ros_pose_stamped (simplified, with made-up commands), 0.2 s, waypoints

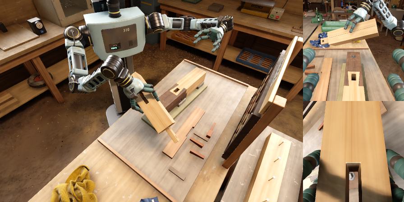R 568 -8 250, 30 51 -81, 2 -85 -53, 68, tips 19 -42 130, 19 42 131, -19 42 131, -19 -42 131. L 379 387 349, 40 -91 -13, -91 -41 3, 95, tips 19 56 131, 19 -55 131, -19 -55 131, -19 55 131. Base. Camera 1024 -178 807, -62 25 -75, 38 93 0
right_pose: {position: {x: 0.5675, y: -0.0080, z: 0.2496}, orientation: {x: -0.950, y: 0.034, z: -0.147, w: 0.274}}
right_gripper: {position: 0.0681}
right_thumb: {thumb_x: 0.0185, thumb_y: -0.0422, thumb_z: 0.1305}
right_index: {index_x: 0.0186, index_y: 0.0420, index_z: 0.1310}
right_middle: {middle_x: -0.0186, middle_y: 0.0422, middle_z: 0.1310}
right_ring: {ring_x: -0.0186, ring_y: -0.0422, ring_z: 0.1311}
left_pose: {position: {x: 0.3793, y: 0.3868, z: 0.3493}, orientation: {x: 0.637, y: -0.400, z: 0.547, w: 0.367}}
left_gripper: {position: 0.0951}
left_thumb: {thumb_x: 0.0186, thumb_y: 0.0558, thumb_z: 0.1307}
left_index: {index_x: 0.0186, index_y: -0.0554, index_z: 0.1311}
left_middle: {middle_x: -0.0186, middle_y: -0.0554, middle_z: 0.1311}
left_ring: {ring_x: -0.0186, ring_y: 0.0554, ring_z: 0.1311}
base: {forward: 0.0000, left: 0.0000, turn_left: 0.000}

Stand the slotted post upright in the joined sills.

right_pose: {position: {x: 0.5469, y: 0.0280, z: 0.2834}, orientation: {x: -0.944, y: 0.113, z: -0.072, w: 0.303}}
right_gripper: {position: 0.0534}
right_thumb: {thumb_x: 0.0186, thumb_y: -0.0122, thumb_z: 0.1248}
right_index: {index_x: 0.0186, index_y: -0.0030, index_z: 0.1178}
right_middle: {middle_x: -0.0186, middle_y: -0.0028, middle_z: 0.1178}
right_ring: {ring_x: -0.0186, ring_y: 0.0019, ring_z: 0.1189}
left_pose: {position: {x: 0.3787, y: 0.3868, z: 0.3495}, orientation: {x: 0.637, y: -0.400, z: 0.547, w: 0.367}}
left_gripper: {position: 0.0956}
left_thumb: {thumb_x: 0.0186, thumb_y: 0.0560, thumb_z: 0.1306}
left_index: {index_x: 0.0186, index_y: -0.0558, index_z: 0.1310}
left_middle: {middle_x: -0.0186, middle_y: -0.0560, middle_z: 0.1310}
left_ring: {ring_x: -0.0186, ring_y: 0.0557, ring_z: 0.1310}
